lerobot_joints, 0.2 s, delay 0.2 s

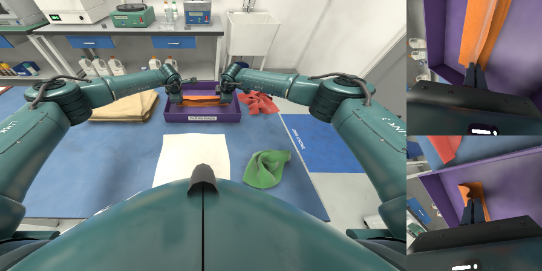R joints 83 16 -97 61 -116 57 -37, 680 -98 45, 52 3 -86, -86 -2 -52, 4. L joints 82 19 -95 62 -116 57 -38, 681 114 44, 52 -4 -86, -86 -1 -52, 3. Torso joints 347. Base. Head 0 52. Camera 105 0 468, 62 0 -78, 0 -100 0
{"right_j1.pos": 83.0, "right_j2.pos": 16.2, "right_j3.pos": -97.3, "right_j4.pos": 60.5, "right_j5.pos": -115.6, "right_j6.pos": 56.9, "right_j7.pos": -37.0, "right_grip.pos": 3, "left_j1.pos": 81.6, "left_j2.pos": 18.9, "left_j3.pos": -94.7, "left_j4.pos": 61.7, "left_j5.pos": -116.4, "left_j6.pos": 56.8, "left_j7.pos": -38.1, "left_grip.pos": 2, "t1.pos": 347.0, "forward.pos": 0.0, "left.pos": 0.0, "turn_left.pos": 0.0, "pan.pos": -0.1, "tilt.pos": 51.5}

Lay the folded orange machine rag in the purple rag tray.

{"right_j1.pos": 82.1, "right_j2.pos": 15.7, "right_j3.pos": -97.1, "right_j4.pos": 59.4, "right_j5.pos": -113.9, "right_j6.pos": 57.7, "right_j7.pos": -38.5, "right_grip.pos": 3, "left_j1.pos": 80.8, "left_j2.pos": 18.6, "left_j3.pos": -94.6, "left_j4.pos": 60.9, "left_j5.pos": -114.9, "left_j6.pos": 57.4, "left_j7.pos": -39.2, "left_grip.pos": 3, "t1.pos": 347.0, "forward.pos": -0.1, "left.pos": 0.1, "turn_left.pos": 0.0, "pan.pos": -0.2, "tilt.pos": 51.5}
